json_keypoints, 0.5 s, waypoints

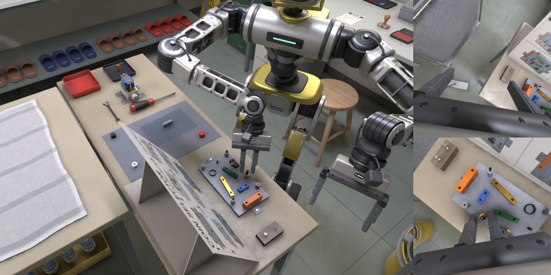R 438 40 55, 39 15 -91, 37 -93 1, 22. L 551 299 181, 47 -5 -88, -11 -99 0, 110. Base. Camera 1008 202 803, -61 -33 -73, -47 88 0
{"right": {"points": [391.4, 22.7, 163.8, 430.4, 59.8, 54.5, 446.0, 20.7, 54.9]}, "left": {"points": [495.5, 305.9, 287.1, 544.5, 234.9, 181.3, 558.5, 364.1, 180.9]}, "base": [0.0, 0.0, 0.000]}

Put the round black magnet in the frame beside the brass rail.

{"right": {"points": [399.4, -60.0, 194.1, 441.9, -24.4, 84.9, 454.5, -71.8, 85.4]}, "left": {"points": [494.9, 305.9, 287.1, 544.7, 235.0, 181.7, 558.4, 364.2, 181.3]}, "base": [-0.1, 0.1, 0.000]}
